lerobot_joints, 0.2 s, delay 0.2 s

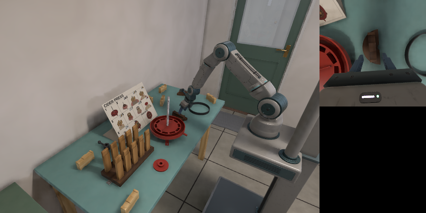R joints 12 51 0 106 19 2 -21, 618 -119 83, 36 -7 -93, -18 -98 0, 56. Torso joints 597. Base. Camera 81 1025 894, 47 -71 -53, -83 -55 1
{"j1.pos": 12.4, "j2.pos": 50.8, "j3.pos": 0.1, "j4.pos": 106.2, "j5.pos": 19.4, "j6.pos": 1.7, "j7.pos": -20.9, "grip.pos": 51, "t1.pos": 597.0, "forward.pos": 0.0, "left.pos": 0.0, "turn_left.pos": 0.0}

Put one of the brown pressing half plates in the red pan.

{"j1.pos": 13.8, "j2.pos": 56.3, "j3.pos": 1.7, "j4.pos": 103.8, "j5.pos": 18.7, "j6.pos": -1.5, "j7.pos": -21.2, "grip.pos": 51, "t1.pos": 597.0, "forward.pos": 0.0, "left.pos": 0.0, "turn_left.pos": 0.0}
